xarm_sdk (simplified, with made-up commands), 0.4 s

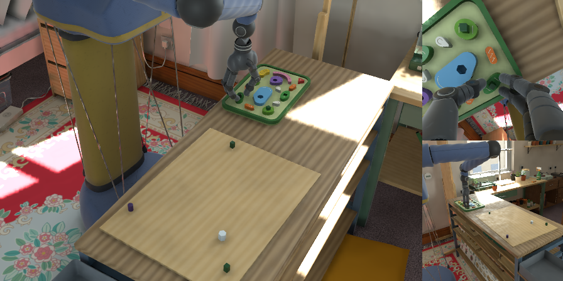R 521 75 49, 1 0 -100, -47 -88 0, 25, tips 0 -24 176, 15 22 178, -15 24 178. Base. Camera 1455 -1329 1185, -47 62 -63, 79 61 1
arm.set_servo_cartesian([521.1, 75.4, 49.3, -179.8, -0.2, -28.1])
arm.set_gripper_position(140)
arm.move_thumb(0.0, -24.5, 176.5)
arm.move_index(15.2, 22.3, 177.9)
arm.move_middle(-15.2, 24.0, 178.0)
base.move(0.0, 0.0, 0.0)

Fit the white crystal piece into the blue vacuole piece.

arm.set_servo_cartesian([528.3, 63.0, 74.6, -180.1, 0.0, -28.6])
arm.set_gripper_position(141)
arm.move_thumb(0.0, -24.2, 176.4)
arm.move_index(15.2, 22.8, 178.0)
arm.move_middle(-15.2, 23.4, 178.0)
